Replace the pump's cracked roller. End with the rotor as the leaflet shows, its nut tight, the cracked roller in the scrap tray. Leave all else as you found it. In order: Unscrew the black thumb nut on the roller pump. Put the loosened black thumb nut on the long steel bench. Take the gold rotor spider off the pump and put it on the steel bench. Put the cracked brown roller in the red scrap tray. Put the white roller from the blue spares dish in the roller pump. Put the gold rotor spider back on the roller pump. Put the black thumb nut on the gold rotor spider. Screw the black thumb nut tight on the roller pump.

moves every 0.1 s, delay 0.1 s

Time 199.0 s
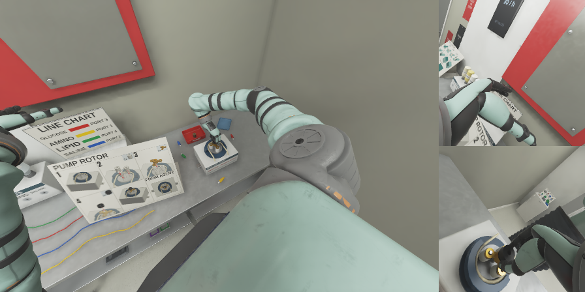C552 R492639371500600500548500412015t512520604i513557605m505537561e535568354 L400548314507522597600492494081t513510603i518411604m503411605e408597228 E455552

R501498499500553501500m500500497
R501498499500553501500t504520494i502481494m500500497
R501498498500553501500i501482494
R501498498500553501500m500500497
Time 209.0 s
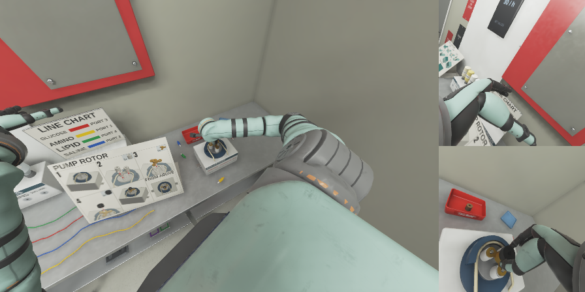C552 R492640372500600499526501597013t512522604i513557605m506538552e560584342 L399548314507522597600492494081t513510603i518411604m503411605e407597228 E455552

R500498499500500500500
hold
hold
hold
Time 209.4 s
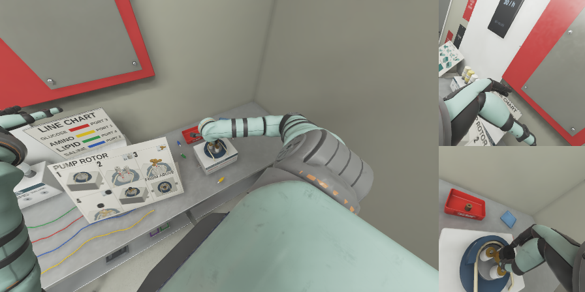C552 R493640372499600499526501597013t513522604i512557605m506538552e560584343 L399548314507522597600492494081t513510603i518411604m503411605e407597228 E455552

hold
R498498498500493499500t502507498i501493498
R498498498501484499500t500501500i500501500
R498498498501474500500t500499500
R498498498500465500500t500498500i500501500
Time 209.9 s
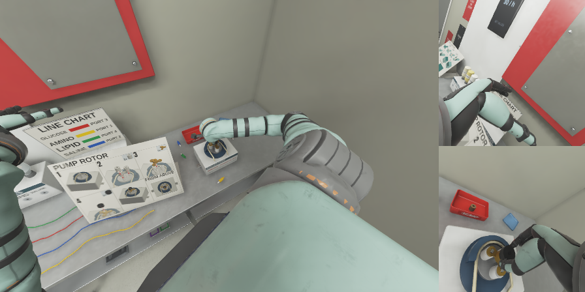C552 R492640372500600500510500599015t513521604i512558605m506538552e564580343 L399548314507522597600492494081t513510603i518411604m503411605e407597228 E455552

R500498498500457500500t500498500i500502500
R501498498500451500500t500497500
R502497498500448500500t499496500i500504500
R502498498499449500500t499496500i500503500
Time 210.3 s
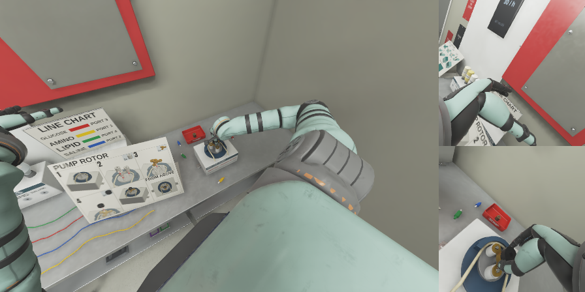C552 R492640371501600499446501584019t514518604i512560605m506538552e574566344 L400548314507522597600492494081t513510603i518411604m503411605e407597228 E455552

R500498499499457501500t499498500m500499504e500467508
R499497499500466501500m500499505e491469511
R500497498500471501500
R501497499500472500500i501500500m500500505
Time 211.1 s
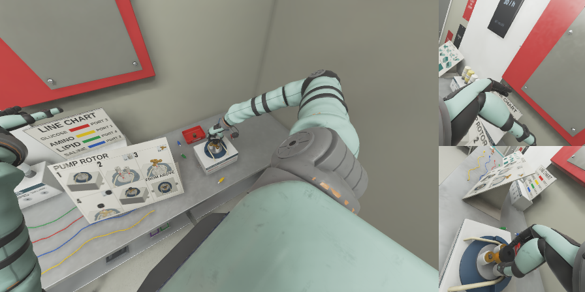C552 R492640372501600501400501499022t513515604i513563605m506537561e570556348 L400548314507522597600492494081t513510603i518411604m503411605e407597228 E455552

R500499498500459500500m500499501
R499497498500452500500
R498498498499450500500
R499498499500449499500
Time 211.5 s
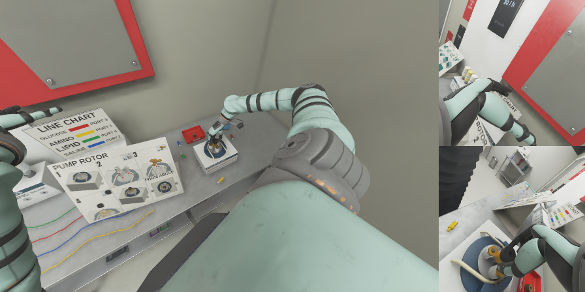C552 R492639372500600501420500440022t513515604i513563605m506536562e560566350 L399547314507522597600492494081t513510603i518411604m503411605e407597228 E455552

R500498499501449499500
R500498498501449499500e455506509
R500498498501449499500
R500498498501449498500
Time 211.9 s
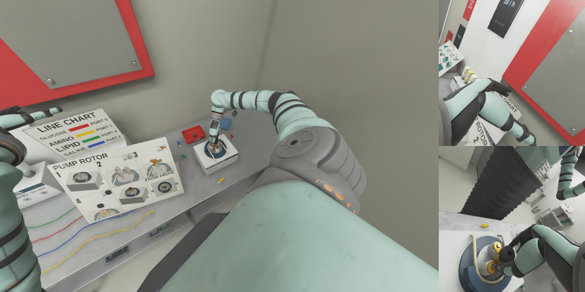C552 R492640371498600500486500401022t513515604i513563605m506536563e543569353 L400548314507522597600492494081t513510603i518411604m503411605e407597228 E455552

R500498499501449498500
R500498499502448499500
R500498499502449499500e481497501
R500498499502449498500
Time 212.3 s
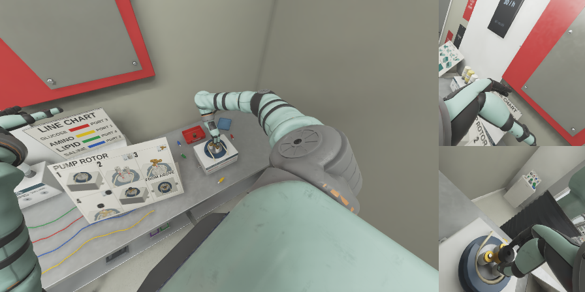C552 R492640371498600499560501420022t513515604i513563605m506536563e533569353 L400548314507522597600492494081t513510603i518411604m503411605e407597228 E455552

R500498499502449499500
R500498499501453499500
R500498499501461499500
R500498499501473500500
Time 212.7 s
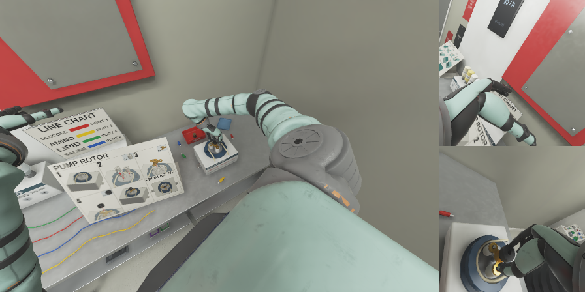C552 R492640372499600499598501481022t513515604i513563605m506536563e534571353 L400548314507522597600492494081t513510603i518411604m503411605e407597228 E455552

R501498499501488500500
R500498499
hold
hold
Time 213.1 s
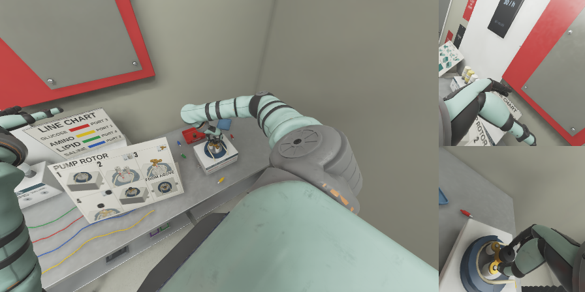C552 R492640372499600500600501498022t513515604i513563605m506536563e534571352 L400548314507522597600492494081t513510603i518411604m503411605e407597228 E455552

R500498498500502500500t500505500i500495500
R501498498500506500500
R501498499500513500500i500495500
R500499499500520500500t500504500i499500500
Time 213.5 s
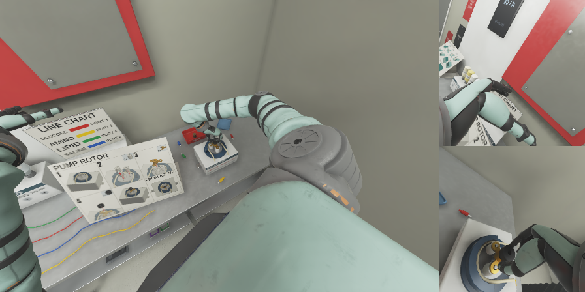C552 R492640372499600500600501491016t513519604i513560606m506536563e534571353 L400548314507522597600492494081t513510603i518411604m503411605e407597228 E455552

R500499498500530500500t500501500i500498500
R500498498500540500500t501506499i501491498m500500499
R500498498500545500500t502514496i502483495m500500497
R500498499500547500500t502519494i502480493
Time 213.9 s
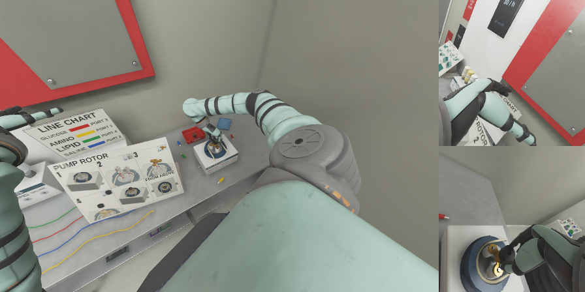C552 R493640372500600500582500443014t512521604i513558605m506536562e532569353 L400548314507522597600492494081t513510603i518411604m503411605e407597228 E455552

R500498499500549500500m500500497
R500498498500549500500t502519494i503480493m500500497
R500498498500548501500
R500498498500548501500m500500497
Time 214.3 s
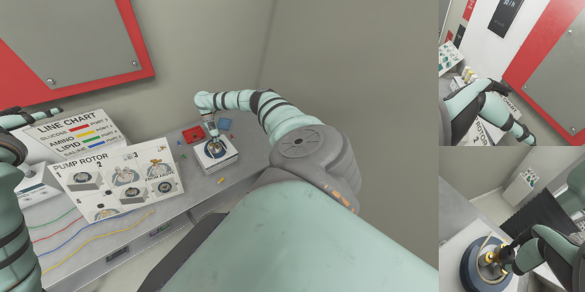C552 R492640371500600500522500402012t513522604i512557605m506536558e539568353 L400548314507522597600492494081t513510603i518411604m503411605e407597228 E455552

R500498498500549500500i503481494
R500498498500549500500
R501498498501548501500m500500497e539490494
R501498498501548501500
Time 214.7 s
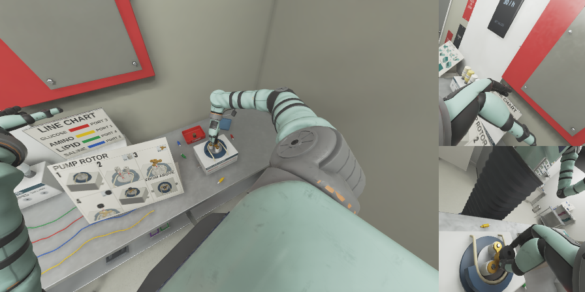C552 R492640372501600500449501414012t513521604i512556605m506536556e555566351 L400548314507522597600492494081t513510603i518411604m503411605e407597227 E455552

R500498498500549501500
R500498498500547501500
R500498497501540501500m500501499
R500498497501530501500
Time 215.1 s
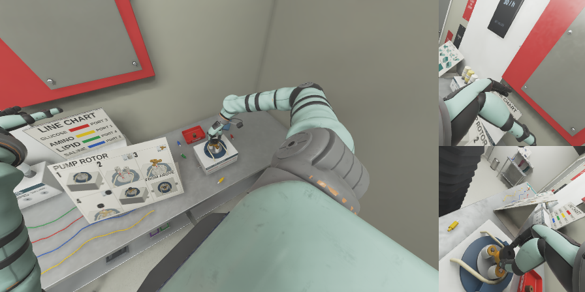C552 R492640372501600500405501470012t513522604i512557605m506536553e568559348 L399548314507522597600492494081t513510603i518411604m503411605e407597228 E455552

R500497497500517501500
hold
hold
hold
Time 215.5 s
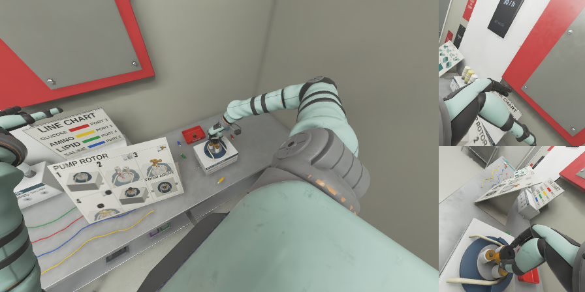C552 R492640372500600500400500491013t512522604i512557605m506537553e570557348 L399548314507522597600492494081t513510603i518411604m503411605e407597227 E455552

R500498498501506500500t502524492i504477492e498493502
R500498498501513500500t504535484i506467483m500500501
R500498498500518499500t505537482i507464481
R500498498500522499500t506539480i507463479
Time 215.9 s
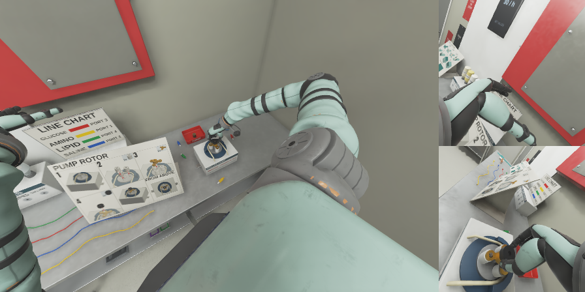C552 R492640372501600500400501504012t511522604i513556605m506537553e569552349 L400548314507522597600492494081t513510603i518411604m503411605e407597228 E455552

R500498497500523500500m500501500
R499499496499526500500e513516492
R499498497500532500500e518531487
R501498499501538500500
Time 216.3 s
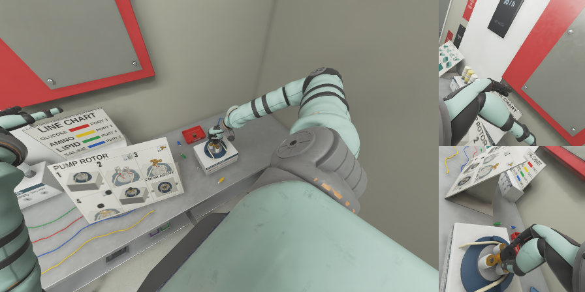C552 R492640371502600499409502541012t506523604i514556605m506538553e573556346 L400548314507522597600492494081t513510603i518411604m503411605e407597228 E455552

R500498499501544500500t513538480
R500498499501548500500
R500498499501543500500
R500498498501534499500
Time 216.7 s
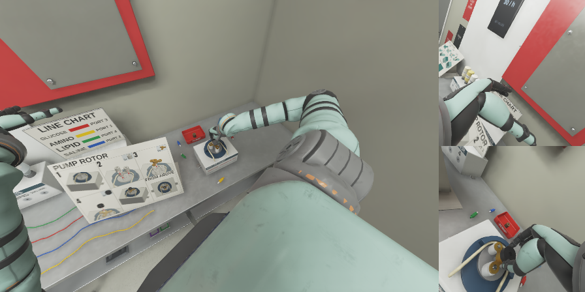C552 R492640372500600499453501588012t508523604i514556605m506538553e572569344 L399548314507522597600492494081t513510603i518411604m503411605e407597228 E455552

R500497498501520499500t513539480i506464480m500500499
R500497498501508499500
hold
hold
